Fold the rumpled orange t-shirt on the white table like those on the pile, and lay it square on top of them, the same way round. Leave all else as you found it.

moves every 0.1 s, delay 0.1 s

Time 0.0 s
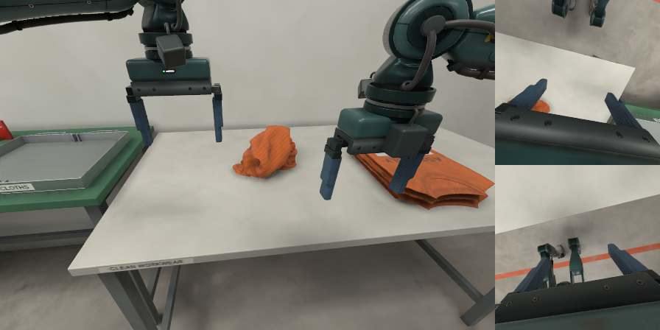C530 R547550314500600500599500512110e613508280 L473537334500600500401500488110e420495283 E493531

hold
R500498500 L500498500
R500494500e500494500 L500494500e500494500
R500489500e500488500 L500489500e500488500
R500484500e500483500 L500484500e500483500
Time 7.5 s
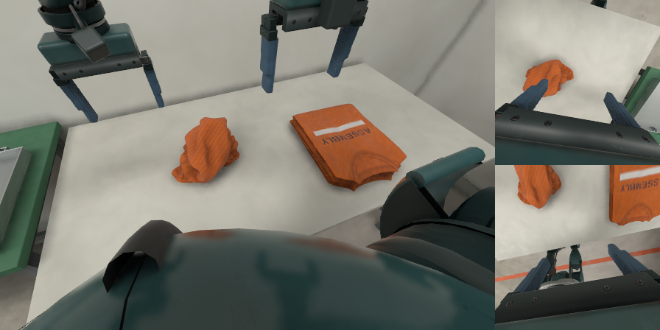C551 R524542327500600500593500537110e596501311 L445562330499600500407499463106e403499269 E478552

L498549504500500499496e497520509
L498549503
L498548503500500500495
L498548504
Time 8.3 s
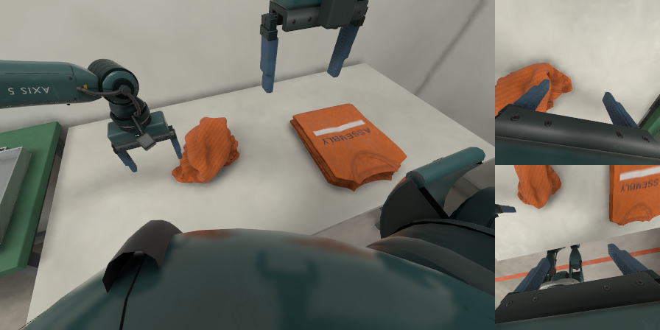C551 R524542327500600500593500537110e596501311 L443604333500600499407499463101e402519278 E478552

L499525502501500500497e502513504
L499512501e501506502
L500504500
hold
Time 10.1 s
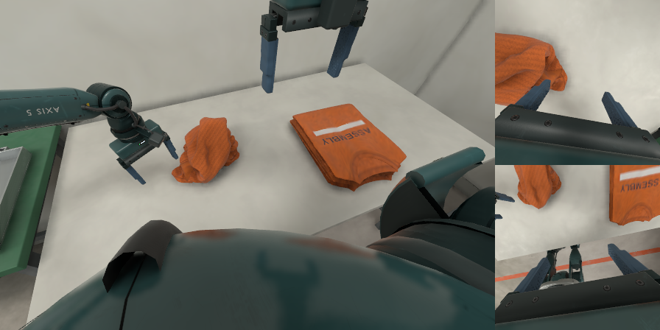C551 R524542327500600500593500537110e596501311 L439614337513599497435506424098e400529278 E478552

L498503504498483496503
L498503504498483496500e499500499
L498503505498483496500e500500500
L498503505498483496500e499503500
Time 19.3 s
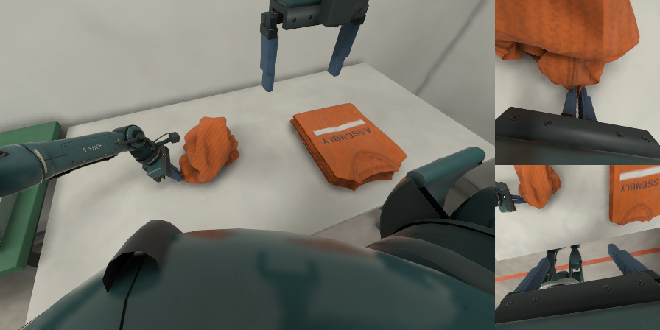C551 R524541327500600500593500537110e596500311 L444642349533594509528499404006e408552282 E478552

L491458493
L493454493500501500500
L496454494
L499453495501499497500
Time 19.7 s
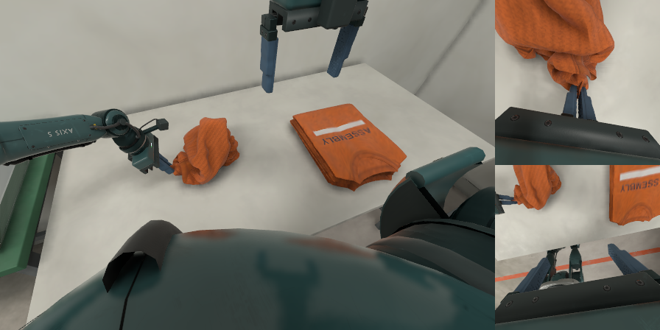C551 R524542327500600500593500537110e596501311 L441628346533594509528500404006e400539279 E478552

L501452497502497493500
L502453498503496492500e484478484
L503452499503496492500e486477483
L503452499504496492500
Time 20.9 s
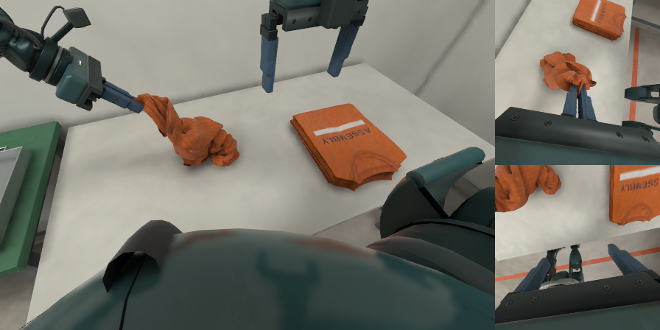C551 R524542327500600500593500537110e596501311 L443565344557577529543502410006e385515259 E478552

L502452500503496492500
L502452500504496491500
L502452500504496491500e498488489
L502452500504496492500
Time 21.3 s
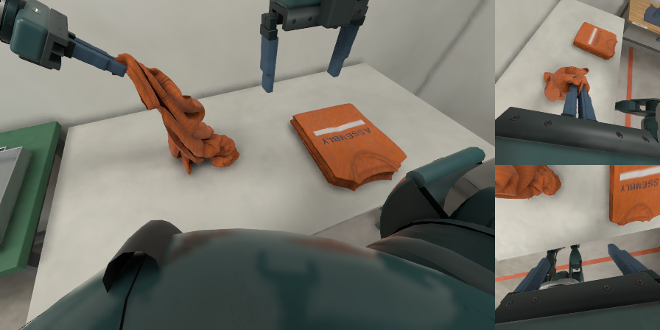C551 R524542327500600500593500537110e596501311 L444545344564568536549500413006e383511254 E478552

L502451500504497493500
L502452500504497494500
L502452500505497494500
L503452500505497494500
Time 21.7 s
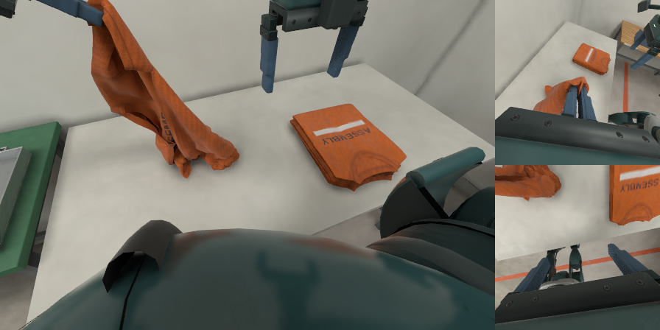C551 R524542327500600500593500537110e596501311 L445524344568559543553500415006e383506251 E478552

L503451500505498494500
L504452500504498494500e507486498
L503452501504497493500e507485498
L503451501505497493500e507487499
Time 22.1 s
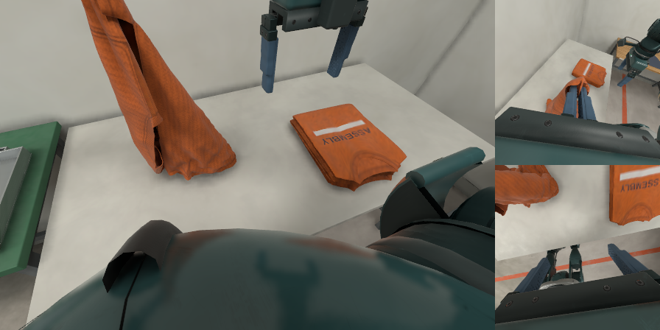C551 R524542327500600500593500537110e596501311 L446504344571550549556501417006e385501250 E478552

L503451501505497493500e508488501
L503452501505497494500e510487502
L504451501505498494500e511486502
L504451501505498494500
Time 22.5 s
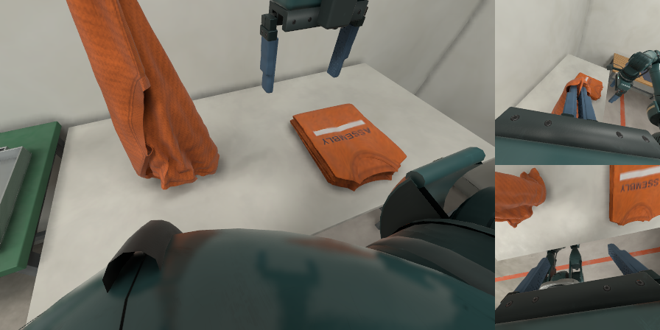C551 R524542327500600500593500537110e596501311 L447486345573541554559500419006e389495250 E478552

L504452501505497493500
L503452501504497493500
L503451501505497494500
L504452501505497494500
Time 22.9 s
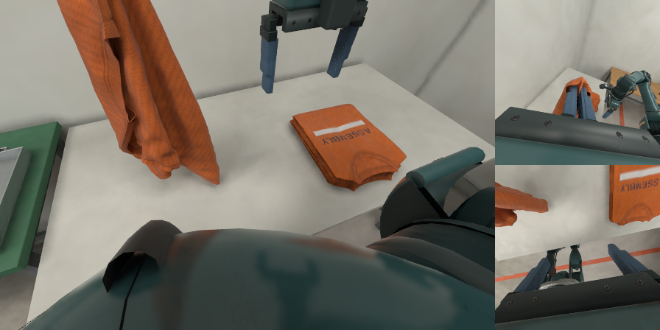C551 R524542327500600500593500537110e596501311 L449465345575530559562500422006e395490252 E478552

L504453501505497494500
L503462501504498495500
L502474501502498496500
L500487501501499497500
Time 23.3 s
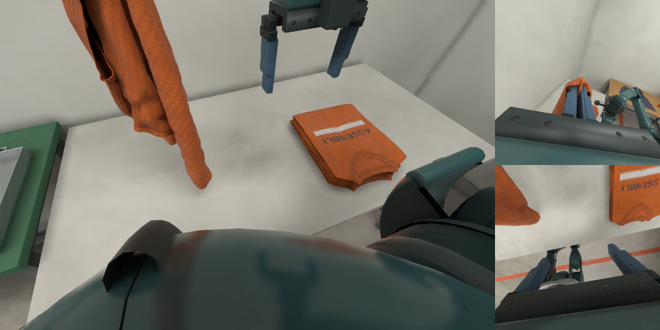C551 R524542327500600500593500537110e596501311 L451444345575520564565500424006e403484256 E478552

hold
hold
hold
hold
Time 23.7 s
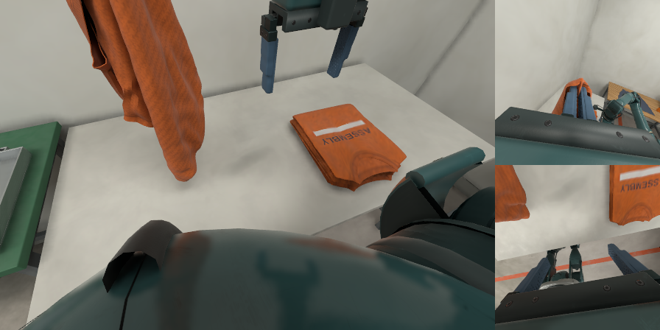C551 R524542327500600500593500537110e596501311 L451440346575517564565499424006e405483256 E478552

E513487
E539461
E570429
E591409
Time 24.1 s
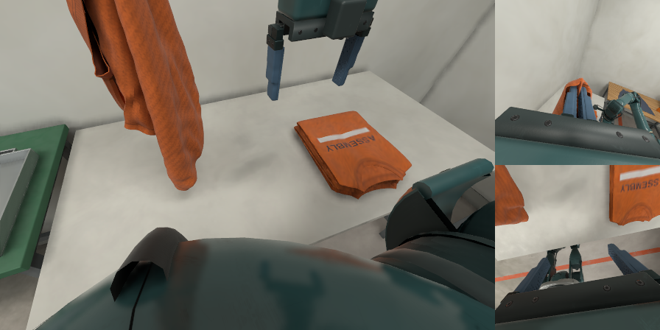C550 R526543326500600500594500535110e598501309 L453441346576517562564499423006e406483258 E479551

E591408
E569431
hold
hold
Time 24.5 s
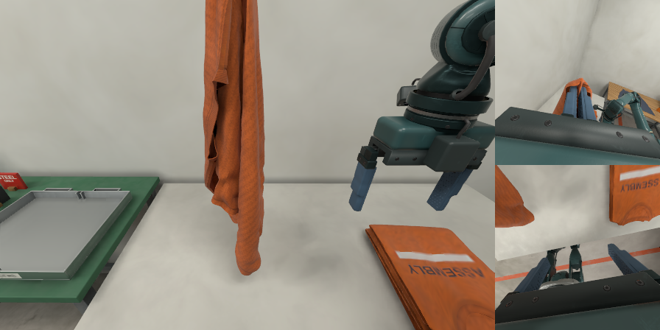C528 R560551305500600500600500497110e620509262 L500449352594517529530499405006e423491288 E502528

hold
hold
hold
hold
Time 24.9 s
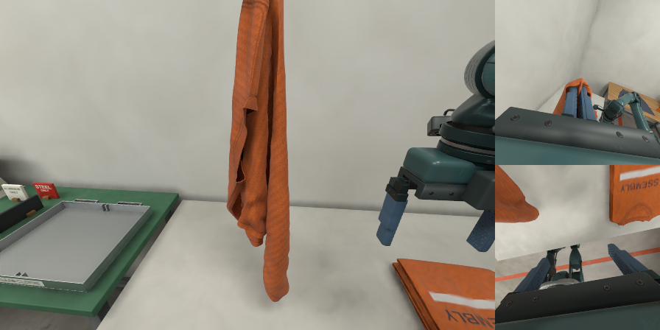C524 R564552301500600500600500491110e622511255 L507450351596517524524499403006e426493292 E505525

hold
hold
hold
hold
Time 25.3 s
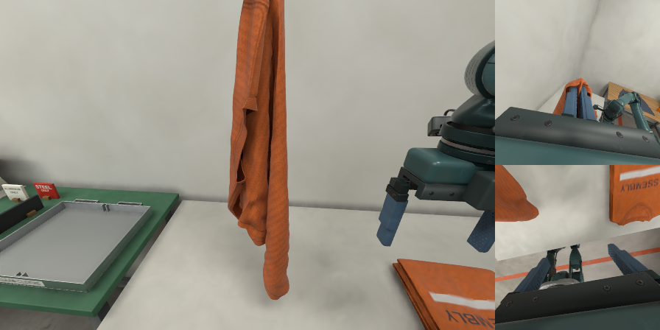C524 R564552301500600500600500491110e622511255 L507450351596517524524499403006e426493292 E505525

hold
hold
hold
hold
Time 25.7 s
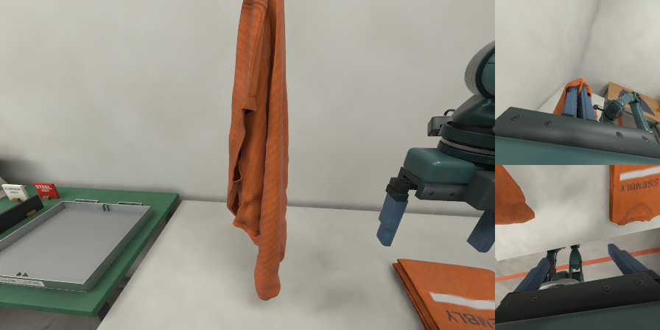C524 R564552301500600500600500491110e622511255 L507450351596517524524499403006e426493292 E505525

hold
hold
hold
hold
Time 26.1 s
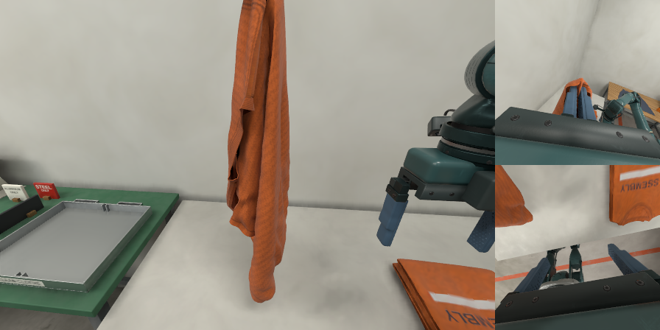C524 R564552301500600500600500491110e622511255 L507450351596517524524499403006e426493292 E505525

hold
hold
hold
hold
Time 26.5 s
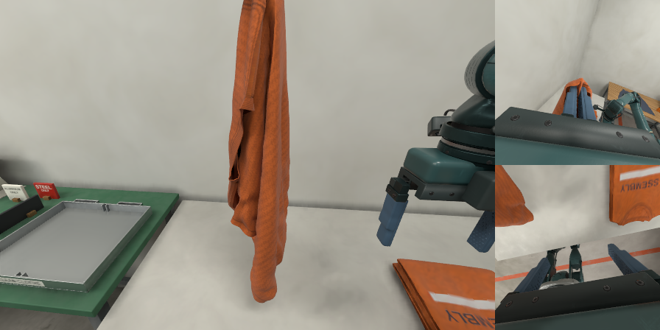C524 R564552301500600500600500491110e622511255 L507450351596517524524499403006e426493292 E505525

hold
hold
hold
hold
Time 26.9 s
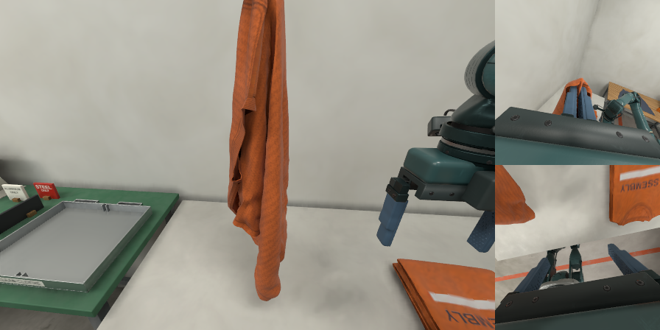C524 R564552301500600500600500491110e622511255 L507450351596517524524499403006e426493292 E505525

hold
hold
hold
hold
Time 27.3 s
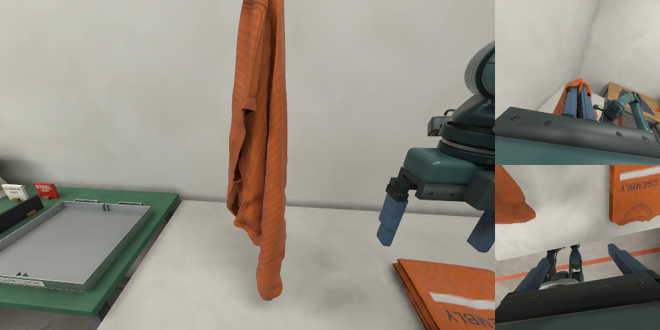C524 R564552301500600500600500491110e622511255 L507450351596517524524499403006e426493292 E505525

hold
hold
hold
hold
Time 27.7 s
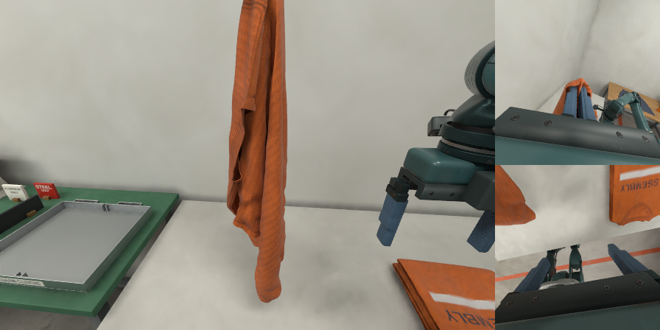C524 R564552301500600500600500491110e622511255 L507450351596517524524499403006e426493292 E505525

hold
hold
hold
hold
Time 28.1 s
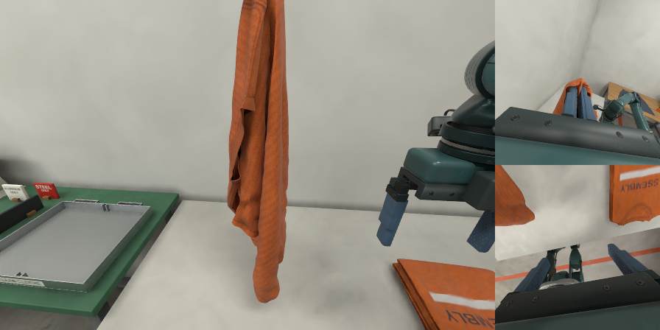C524 R564552301500600500600500491110e622511255 L507450351596517524524499403006e426493292 E505525

hold
hold
hold
R499503500500504502500 L500499500501498500500
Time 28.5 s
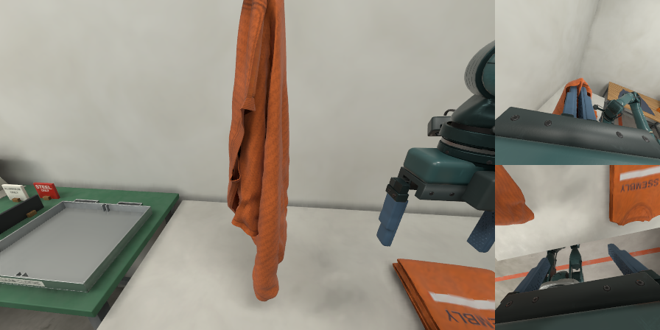C524 R564552301500600500600500491110e622511255 L507450351596517524524499403006e426493292 E505525

R498506500499508504500 L500499501501497500500
R497510499498511506500 L500499501500495499500
R495512500498514507496 L500499501500494499500
R494512500498515507500 L499499501501494499500
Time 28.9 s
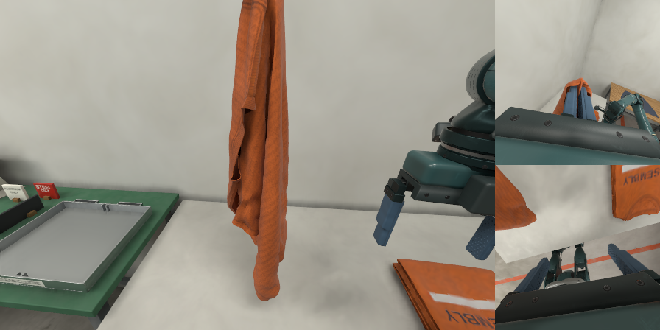C524 R563554301495600499598505481110e623512254 L508450351595517528528500404006e425492291 E505525

R494512500499515508500 L498499501501494500500
R494512500499516508500 L498499502500493500500
R494512500498516508497 L499498501500493499500
R493511501498515508500 L499499501501493499500e494494491
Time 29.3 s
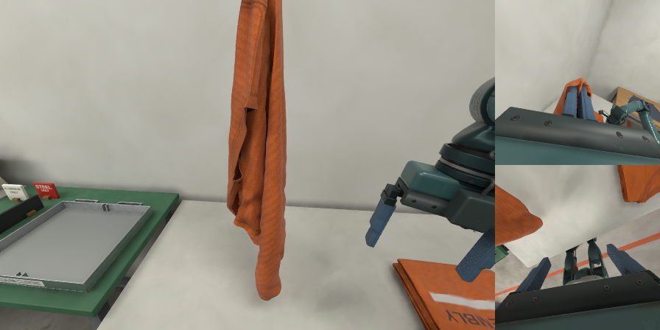C524 R561559301485599499592514462106e626517253 L507450352592516535535500406006e422491288 E505525

R493511501498515508500e505507493 L499499501501494499500
R493511501499516508500e505506492 L499499501500494500500
R493511501499516508497 L499499501500494500500
R493510501498515508500 L499499502501493499500
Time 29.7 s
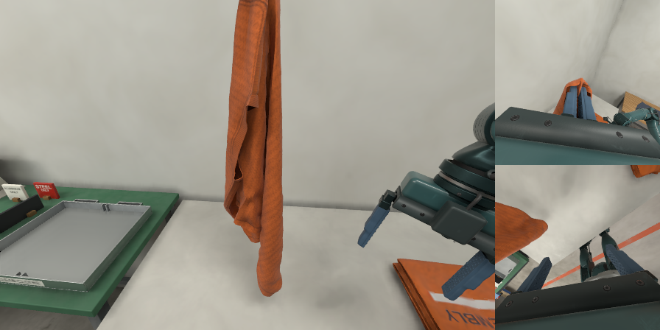C524 R558564302472596502576523439103e628520250 L507449353588515544545500411006e420489285 E505525

R492510502498515508500 L499499502501493499500
R492510502498515508500 L498499501500494500500
R492510501498515508497 L498499501500494500500
R492509502499516508500 L499499501501493500500
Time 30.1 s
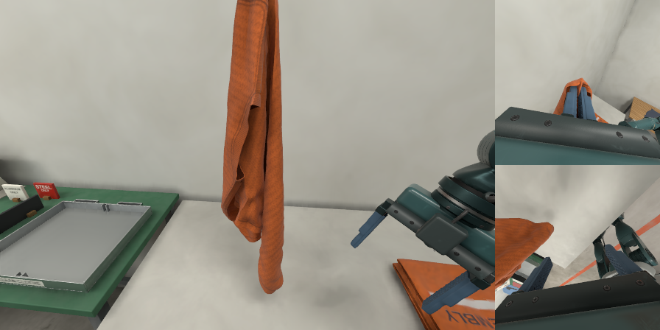C524 R555569303463593506560529425100e630524248 L506449353584514552552501415006e418487282 E505525

R492509503499516508500 L499498501501493499500
R492509502498515508500 L499499501500494499500
R492509502498515508497 L499499501500494499500
R492509503499516508500 L499499501501493500500
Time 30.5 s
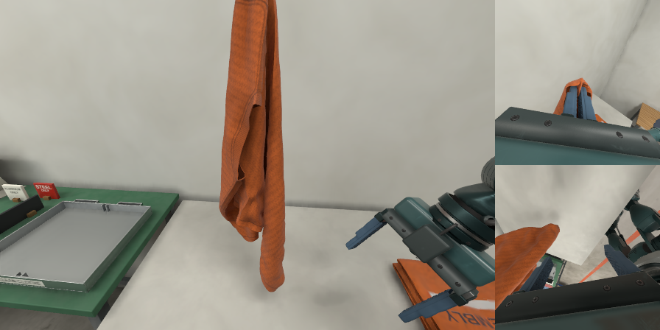C524 R552573304455588514537532413097e632528245 L505449354579513559560501420006e418485278 E505525

R492508502499515508500e502503493 L499499501501493500500
R492507502498513509500e502504494 L499499501500493500500
R491507503499512511497 L498500501500494499500
R490508504499511513500 L498499501501494499500
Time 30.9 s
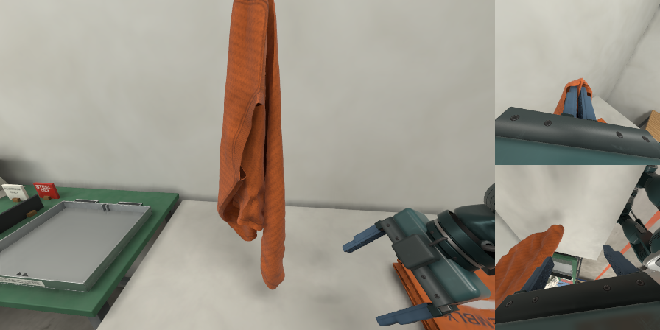C524 R548576305448582523510533406094e633530243 L505448354573513567568501427006e419482274 E505525

R490507504500509514500 L498499501501493500500
R489506505500508515500 L499499501500493500500
R489505506500509516496 L499499501500494499500
R489505508500509516500 L498499502501494499500
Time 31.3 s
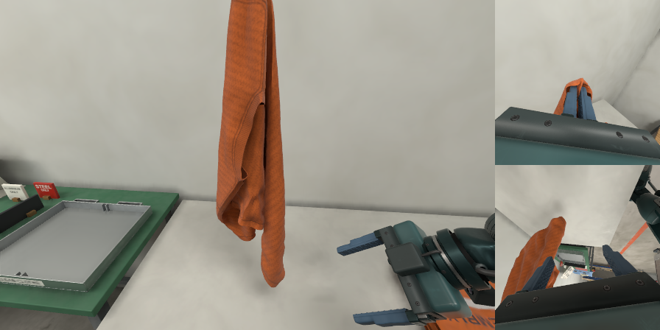C524 R543580307436570531490533406091e634535240 L504448355566512574574501433006e420479270 E505525

R489505509500508515500 L498499501501493500500e504495493
R489505509500508515500 L499499501501493500500
R489505510500508515496 L498499501500494500500
R489505511500508516500e499511508 L498499501500494499500e505496494
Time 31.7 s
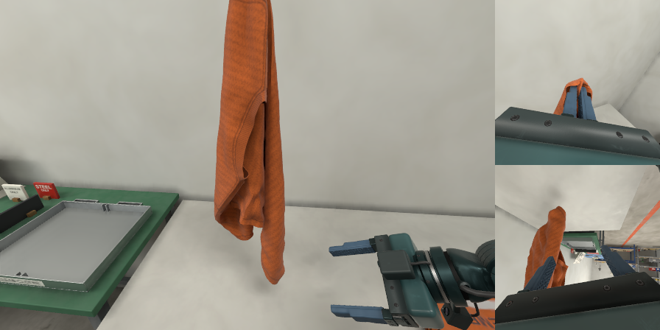C524 R539582311426555540472528408087e635538240 L504448355560511580580501440006e422477266 E505525

R489504512500508515500e499511510 L498499501501494499500
R491504510500507512500e499506511 L499499501501495500500
R493502506500505508500e498501509 L499499500500496500500e503498497
R493501503500503507500e499509505 L498499500500496500500e502499499
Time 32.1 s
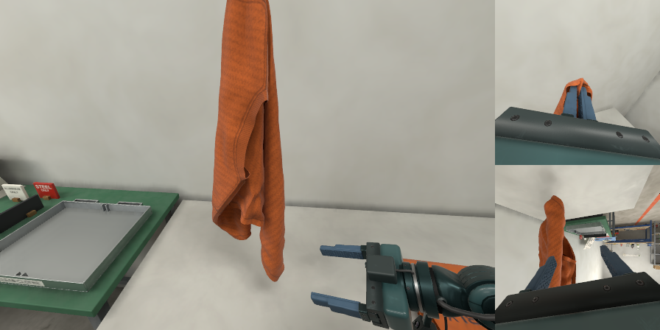C524 R534584316421539548456521413083e634542244 L503447355553510584584501446006e424475264 E505525

R494501504500503507500e500522500 L499500500500497500500e500500499
R496502506500504506497e500530497 L500499500501497500500e502498497
R496502506500505506500e499532496 L500499500501497500500e502499498
R495503506500505507500e498531496 L499499500500497499500e503498496
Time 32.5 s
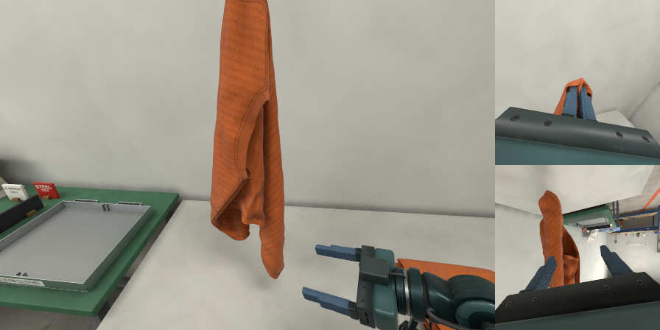C524 R532585318420531551452516414083e634549245 L502447355550510586586501450006e425475263 E505525

R494502506500505507500e496531497 L499500500500497499500
R495501507500505507500e495531496 L499499500501497500500
R494503509500506509500e492539494 L499499501501496500500
R493503510501507512497e487546493 L498499501500495500500e504499499
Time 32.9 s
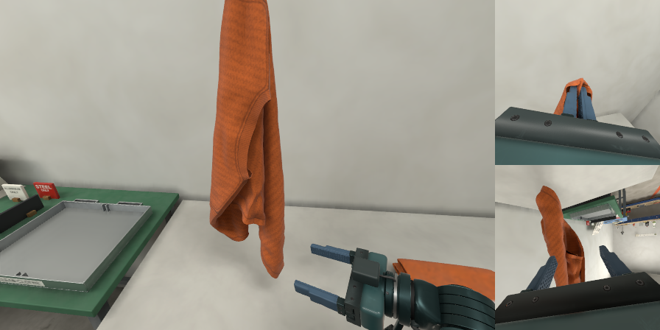C524 R529585321421523557444510418080e632562244 L502447356546509588589501454006e426474262 E505525

R494503510500506511500e485544492 L498499500500495500500e503500501
R495502509500505509500e485538492 L498499501501496499500e502500501
R497501506500504505500e489525494
Re495511497 L500499500500499500500
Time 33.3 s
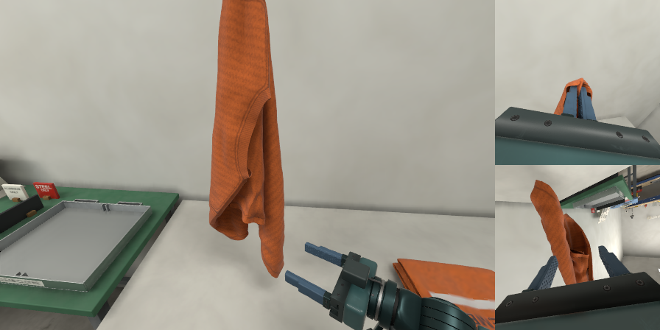C524 R527586324423511563437502422077e626579241 L501447356541509591591500459006e427473261 E505525

hold
hold
hold
hold
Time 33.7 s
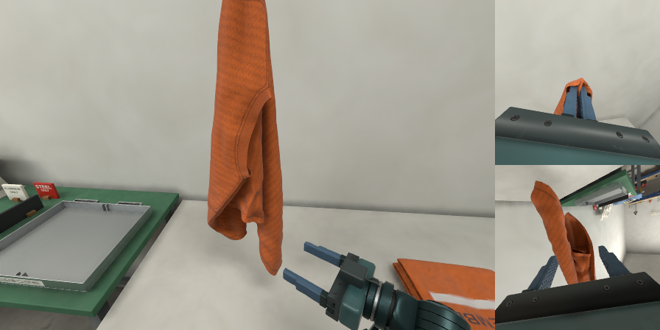C524 R526586326424509565435500424077e625582240 L501446356540509591592500460006e428473262 E505525

hold
hold
hold
hold
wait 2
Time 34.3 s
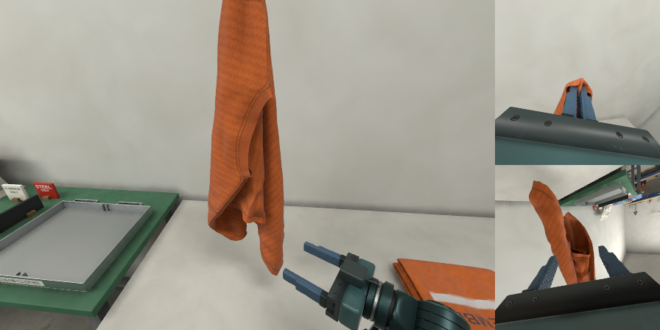C524 R526586325424509565435500424077e625582240 L501446356540509591592500460006e428473262 E505525

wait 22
R497496502502500503497
R495491504504500506494
R493486505506500508500
R492483507508500509497
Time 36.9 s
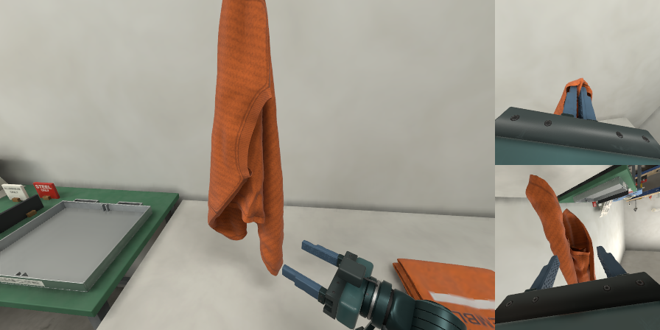C524 R525585326424504565435500424071e624585241 L501446356540509591592500460006e428473262 E505525

R491482508509500510500
R491482508509501510500
R493486506507501508500
R496489503505500506500
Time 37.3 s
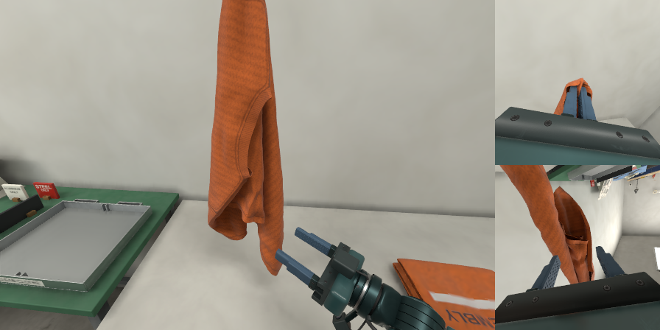C524 R522578329424488564435500424068e617593242 L501446356540509591592500460006e428473262 E505525

R498494502
R499498501501500501497
R500500500500500501497
hold
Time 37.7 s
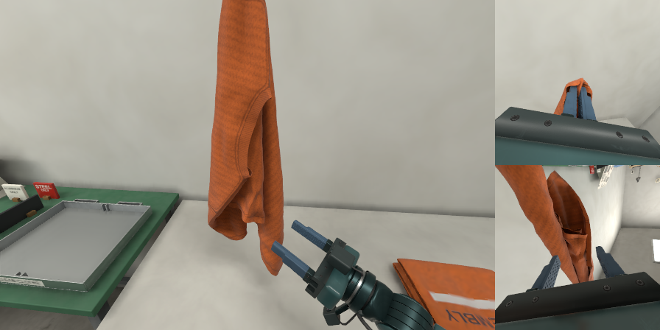C524 R520574331426479564435500424068e614596243 L501446356540509591592500460006e428473262 E505525

hold
hold
E500491
E500467
E500434
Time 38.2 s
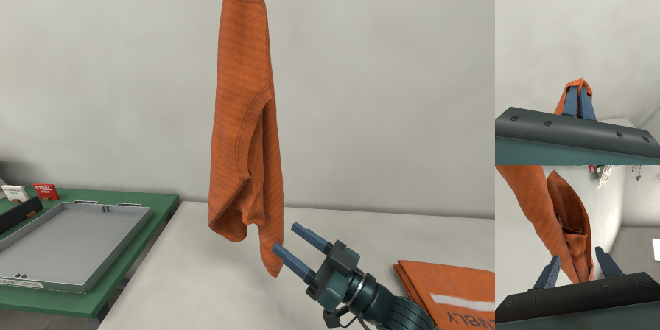C524 R520574330426478564435500424065e614597242 L501447356540509591592500460006e428473262 E505525

E500406
E500393
E500402
E500430
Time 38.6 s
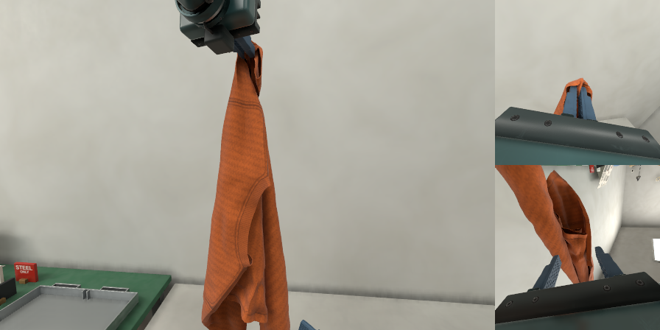C505 R520582330426478563435500424065e614604242 L501454355540509591592500460006e428481261 E505506

hold
hold
hold
hold
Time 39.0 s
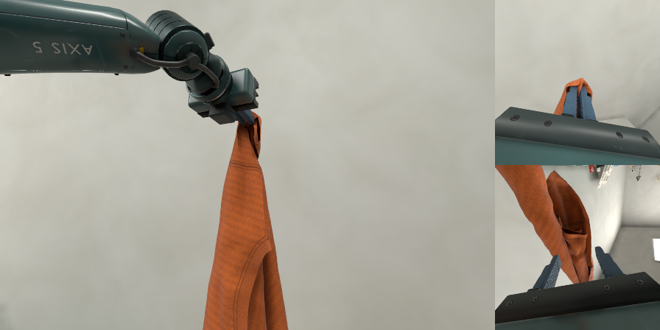C492 R520588331426478563435500424065e614610244 L501460357539509592592500461006e428487262 E505492

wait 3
E500507
E499530
E497562
E495594
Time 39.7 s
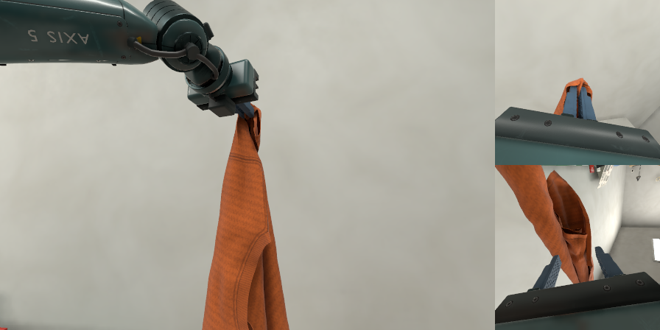C495 R519586331425478563436500424065e614609244 L501459356539509592592500461006e427485262 E505495

E494613
E494613
E495594
E497560
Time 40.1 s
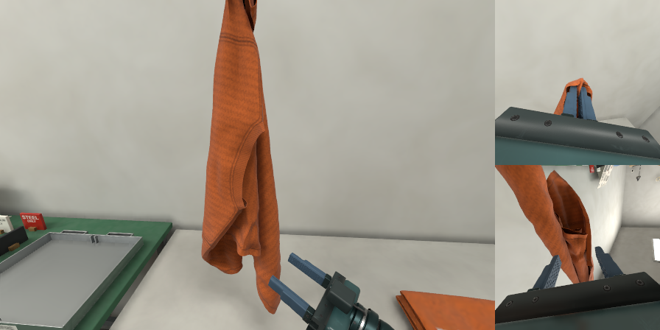C517 R518577330424478562437500422065e614599245 L498449355538509592593500462006e427476259 E504518

hold
hold
hold
hold
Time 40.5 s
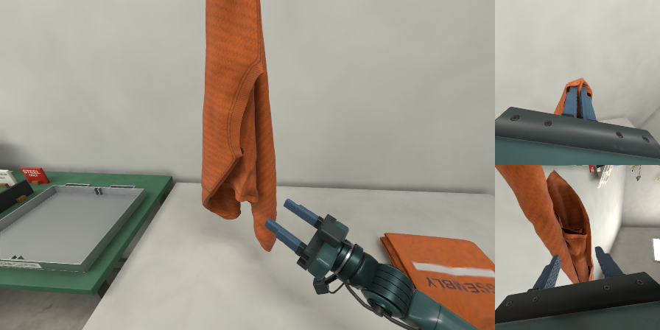C529 R517572332424478561438500422065e614595247 L497444356537509593593500463006e426471260 E503530

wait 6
Re502497502
hold
Re503496503
R500500500e503495503
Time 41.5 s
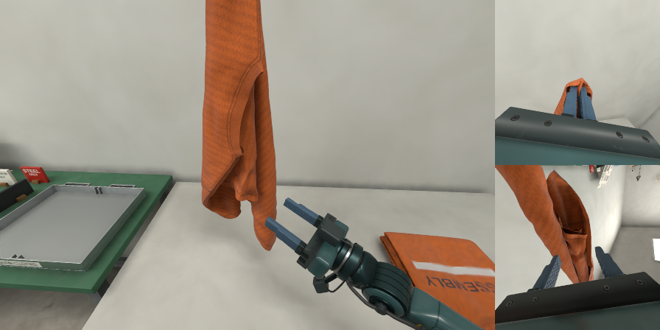C529 R517572332424478561438500422065e614594247 L497444356537509593593500463006e426471260 E503530

Re504494504
Re505492505
Re507488507
R498496498501502501500e507486510
